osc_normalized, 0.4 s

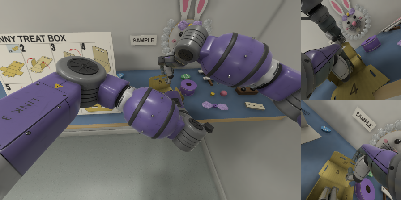R 587 -58 75, 0 0 -100, 96 27 0, 12, tips 18 29 106, 17 68 108, 6 43 74, -10 40 66. L 503 -79 11, 54 8 -84, -83 -13 -55, 0, tips 21 -44 81, 17 -49 125, 6 -44 74, -10 -40 66. Base. Head 1 49. Camera 179 2 397, 66 1 -75, 2 -100 0

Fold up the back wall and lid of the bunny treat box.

[0.033, 0.006, 0.001, 0.002, 0.000, -0.035, 0.81, 0.002, 0.008, 0.000, 0.000, 0.000, 0.000, 0.000, 0.000, 0.000, 0.000, 0.000, 0.000, 0.000, 0.000, 0.000, 0.000, 0.000, 0.000, 1.00, 0.000, 0.000, 0.000, -0.006, -0.010, 0.004, 0.000, 0.000, 0.000, 0.000, 0.000, 0.000, 0.000, 0.000, 0.000, 0.000, 0.000]
